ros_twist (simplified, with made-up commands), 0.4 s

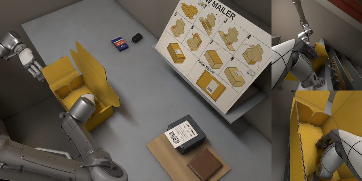R 442 -43 807, -2 2 -100, 50 87 1, 86, tips 10 -1 133, 24 100 136, 6 102 134, -11 103 131. L 352 239 854, 36 -49 -79, 13 87 -48, 62, tips 12 -12 134, 25 -90 136, 6 -90 135, -12 -90 131. Base. Camera 312 -652 1772, 32 49 -81, 82 -57 -2

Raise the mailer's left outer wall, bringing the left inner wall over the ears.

right_twist: {linear: {x: 0.000, y: 0.000, z: 0.000}, angular: {x: 0.00, y: 0.00, z: 0.00}}
right_gripper: {position: 0.085}
right_thumb: {thumb_x: 0.000, thumb_y: 0.000, thumb_z: 0.000}
right_index: {index_x: 0.000, index_y: 0.000, index_z: 0.000}
right_middle: {middle_x: 0.000, middle_y: 0.000, middle_z: 0.000}
right_ring: {ring_x: 0.000, ring_y: 0.000, ring_z: 0.000}
left_twist: {linear: {x: 0.100, y: -0.073, z: 0.084}, angular: {x: -0.37, y: 0.47, z: -0.01}}
left_gripper: {position: 0.062}
left_thumb: {thumb_x: 0.000, thumb_y: 0.000, thumb_z: 0.000}
left_index: {index_x: 0.000, index_y: 0.000, index_z: 0.000}
left_middle: {middle_x: 0.000, middle_y: 0.000, middle_z: 0.000}
left_ring: {ring_x: 0.000, ring_y: 0.000, ring_z: 0.000}
cmd_vel: {linear: {x: 0.000, y: 0.000}, angular: {z: 0.000}}
